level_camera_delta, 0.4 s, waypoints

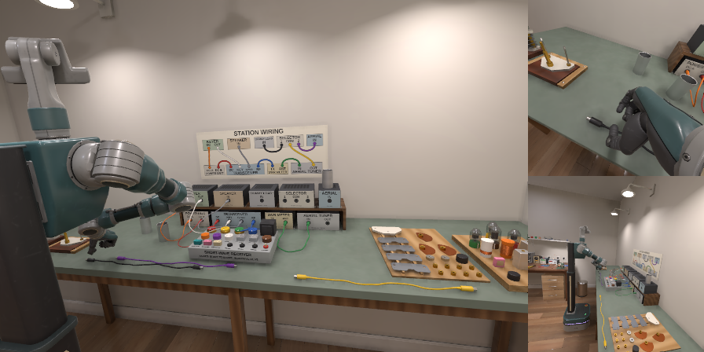R -723 477 951, -44 90 7, 13 -2 99, 14, tips 17 27 107, 17 68 108, 6 44 74, -10 41 66, -21 39 59. Base. Camera 529, -1 21 98, 100 6 0

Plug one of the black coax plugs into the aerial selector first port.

R467552504500505500501t500500500i500499500m500500500r500500500l500500500 B500500500
